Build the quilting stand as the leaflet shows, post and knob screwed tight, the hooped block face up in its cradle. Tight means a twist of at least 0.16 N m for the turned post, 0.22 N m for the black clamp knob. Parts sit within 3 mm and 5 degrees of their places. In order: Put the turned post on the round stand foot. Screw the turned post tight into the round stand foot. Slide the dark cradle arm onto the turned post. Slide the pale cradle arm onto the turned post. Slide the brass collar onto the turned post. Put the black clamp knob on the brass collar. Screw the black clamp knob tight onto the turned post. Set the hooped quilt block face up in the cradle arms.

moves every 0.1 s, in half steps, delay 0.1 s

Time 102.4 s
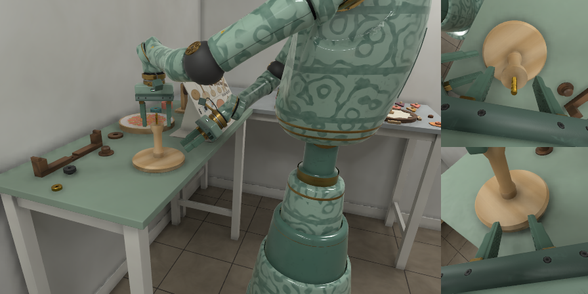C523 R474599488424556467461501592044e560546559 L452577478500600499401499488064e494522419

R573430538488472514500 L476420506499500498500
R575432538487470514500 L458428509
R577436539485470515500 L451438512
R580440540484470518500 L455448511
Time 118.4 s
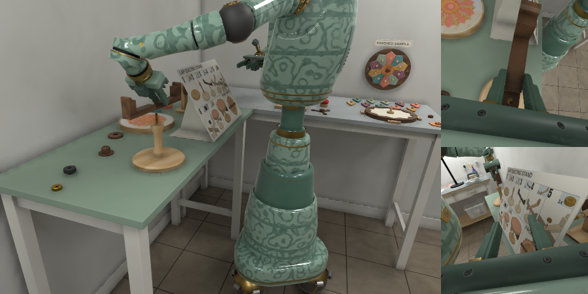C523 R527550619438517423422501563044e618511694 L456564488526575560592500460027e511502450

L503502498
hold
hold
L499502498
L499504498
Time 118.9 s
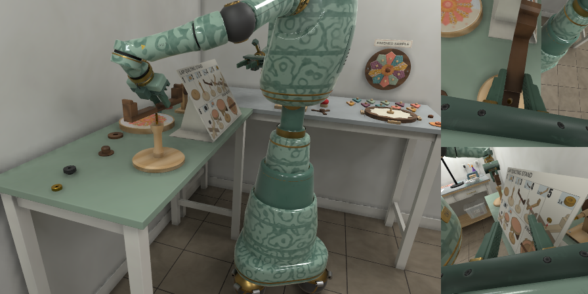C523 R527550619438517423422501563044e618511694 L457564487526575560592500460027e512502450

L501506497
L502510499
L500512500
L500510500
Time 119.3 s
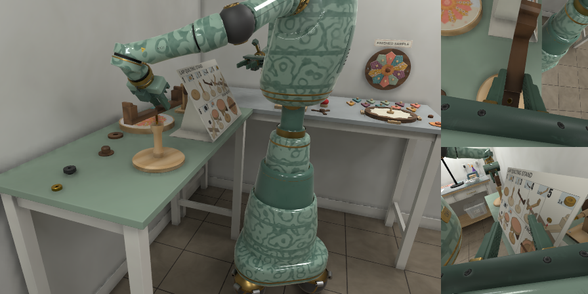C523 R527550619438517423422501563044e618511694 L457566487527575560592500460027e511503450

L500506500
hold
hold
hold
L502506499
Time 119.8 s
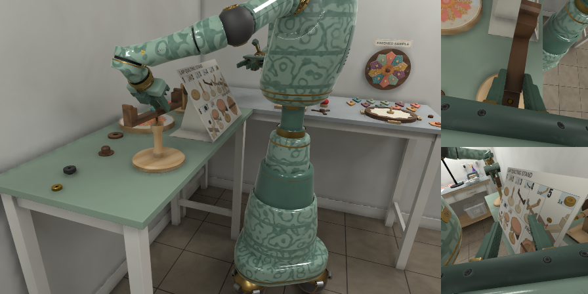C523 R527550619438517423422501563044e618511694 L457567487527575560592500460027e511504451

L502514499
L500522500
L500526500
L500524500
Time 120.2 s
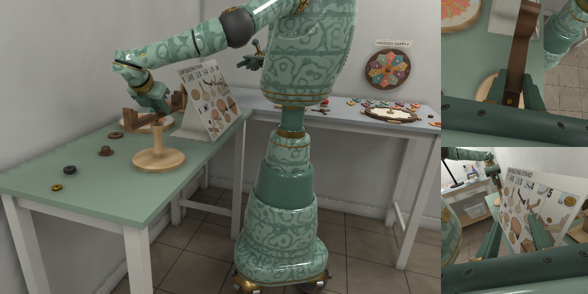C523 R527550619438517423422501563044e618511694 L457570487527575560592500460027e511506452

L500518500
L499510503
L500502504
L499498503
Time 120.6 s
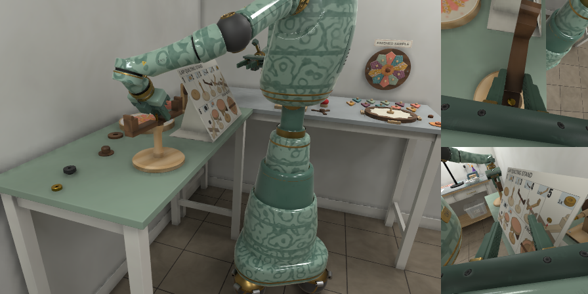C523 R527550619438517423422501563044e618511694 L457575487527575560592500460027e510508454

hold
hold
L501500502501500502523
hold
hold
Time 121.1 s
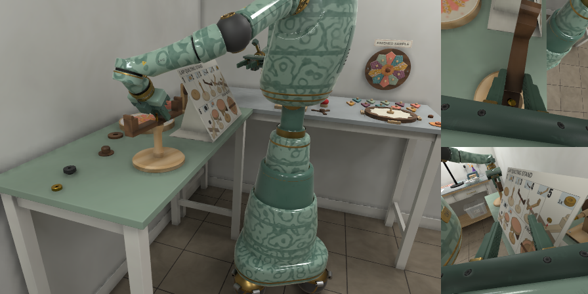C523 R527550619438517423422501563044e618511694 L456575488526575560592500460033e510508453

hold
L499492498
L498482497
L499470494
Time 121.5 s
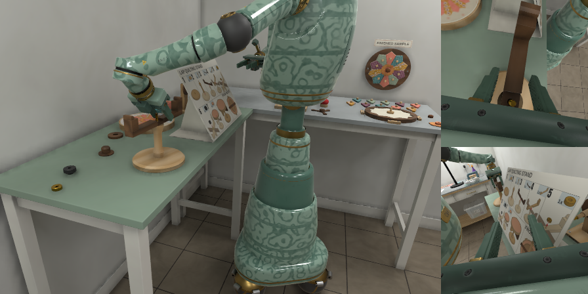C523 R527550619438517423422501563044e618511694 L456573487526575560592501460050e510507453

L498460492
L496460493
L496468493
L500480496
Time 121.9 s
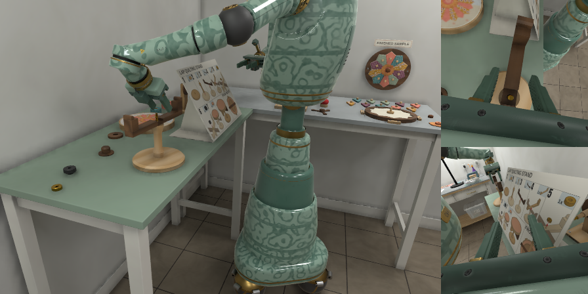C523 R527550619438517423422501563044e618511694 L456566486526575560592501460050e511504451

L501490497
hold
hold
hold
R499502503499502498500
